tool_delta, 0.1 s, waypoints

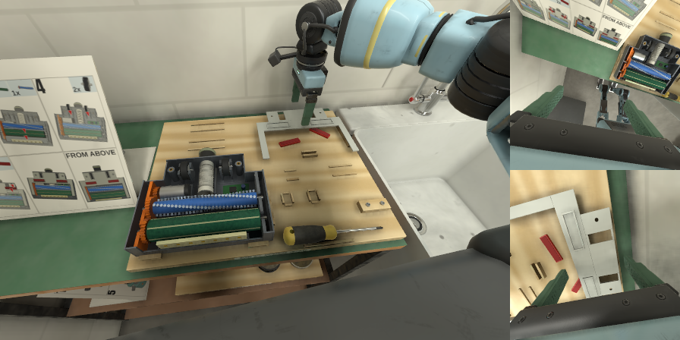R 130 341 490, 0 100 0, -12 0 99, 102. L -320 101 94, 0 100 0, 98 0 21, 110. Base. Head -12 52. Camera 412, 0 79 62, 100 0 0

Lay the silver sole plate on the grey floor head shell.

R500502524500500500500 L501500500 B499500500 E502500
